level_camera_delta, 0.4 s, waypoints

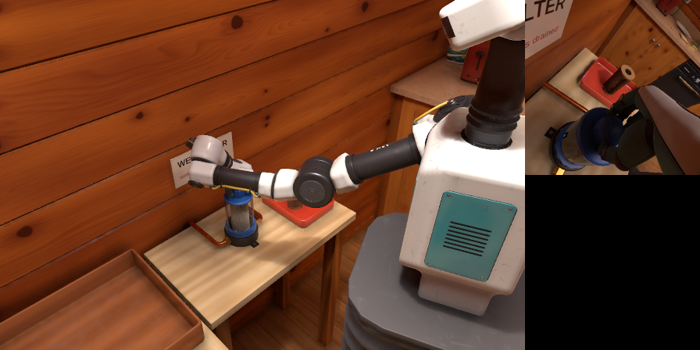R -103 765 997, -1 100 0, 72 0 69, 38, tips 13 20 124, 22 73 126, 3 72 125, -13 65 122, -28 68 109. Base. Camera 956, -2 58 81, 100 4 0

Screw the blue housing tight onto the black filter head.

R501499500499482499505t500496500i500503500m500503500r500504500l500504500
